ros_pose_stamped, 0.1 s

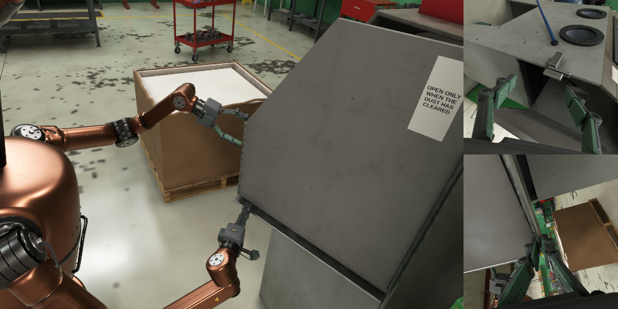R 779 -153 862, 69 72 0, 0 0 -100, 7. L 854 57 1050, 75 -53 -39, 31 -24 92, 99. Camera 318 -884 1697, 38 73 -57, 91 -42 7
right_pose: {position: {x: 0.7787, y: -0.1530, z: 0.8620}, orientation: {x: -0.656, y: 0.264, z: -0.264, w: 0.656}}
right_gripper: {position: 0.0075}
left_pose: {position: {x: 0.8544, y: 0.0571, z: 1.0496}, orientation: {x: 0.744, y: 0.379, z: 0.257, w: 0.487}}
left_gripper: {position: 0.0994}

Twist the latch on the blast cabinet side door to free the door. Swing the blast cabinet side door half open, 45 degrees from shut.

right_pose: {position: {x: 0.7214, y: -0.1873, z: 0.8616}, orientation: {x: -0.672, y: 0.220, z: -0.220, w: 0.672}}
right_gripper: {position: 0.0001}
left_pose: {position: {x: 0.8407, y: 0.0668, z: 1.0541}, orientation: {x: 0.773, y: 0.391, z: 0.230, w: 0.443}}
